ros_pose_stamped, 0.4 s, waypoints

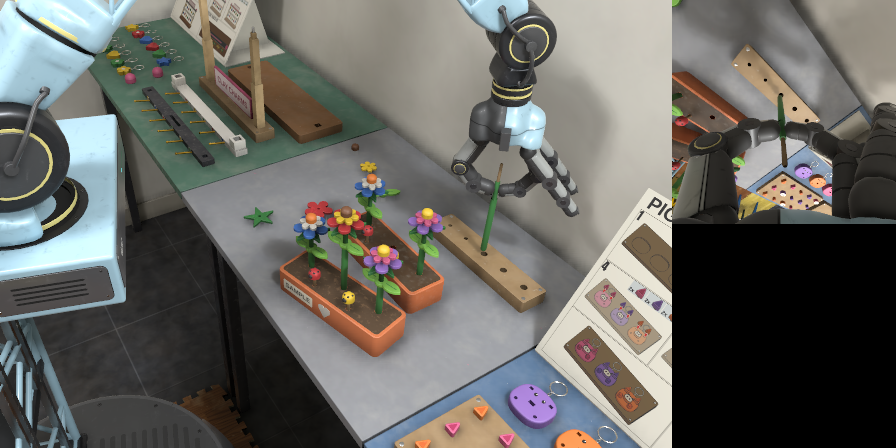R 768 39 162, 5 -3 -100, 87 -49 6, 3, tips 0 -16 157, 30 118 163, 0 10 160, -30 118 163. Camera 276 -736 794, 21 75 -63, 97 -25 2
pose: {position: {x: 0.7681, y: 0.0387, z: 0.1625}, orientation: {x: 0.864, y: 0.503, z: 0.015, w: 0.024}}
gripper: {position: 0.0034}
thumb: {thumb_x: 0.0000, thumb_y: -0.0164, thumb_z: 0.1574}
index: {index_x: 0.0303, index_y: 0.1177, index_z: 0.1630}
middle: {middle_x: 0.0000, middle_y: 0.0103, middle_z: 0.1596}
ring: {ring_x: -0.0303, ring_y: 0.1178, ring_z: 0.1631}

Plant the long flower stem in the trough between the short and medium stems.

pose: {position: {x: 0.7111, y: 0.0508, z: 0.2099}, orientation: {x: 0.811, y: 0.585, z: 0.019, w: 0.023}}
gripper: {position: 0.0000}
thumb: {thumb_x: 0.0000, thumb_y: -0.0121, thumb_z: 0.1556}
index: {index_x: 0.0303, index_y: 0.1054, index_z: 0.1711}
middle: {middle_x: 0.0000, middle_y: 0.0038, middle_z: 0.1561}
ring: {ring_x: -0.0303, ring_y: 0.1054, ring_z: 0.1713}
